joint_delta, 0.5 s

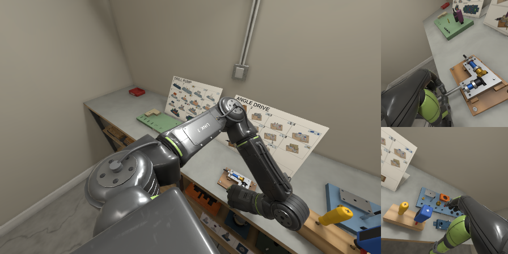R joints 92 52 -64 121 -110 98 -117, 457 -194 314, 0 0 -100, 100 0 0, 96, tips 15 -12 123, 21 106 124, 4 106 125, -13 107 122, -28 104 102. L joints 90 14 -119 110 91 -99 -152, 339 131 41, 11 5 -99, 33 -94 -1, 0, tips 18 -36 106, 19 -53 108, 7 -45 62, -10 -43 56, -22 -42 51. Torso joints 458. Base. Head 55 40. Camera 72 67 597, 44 63 -64, 82 -57 0

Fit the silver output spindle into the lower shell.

Rt500500500 L488494495491491506500500t500494497i501506496m500501501r500500500l500500500 B500500500 E500500
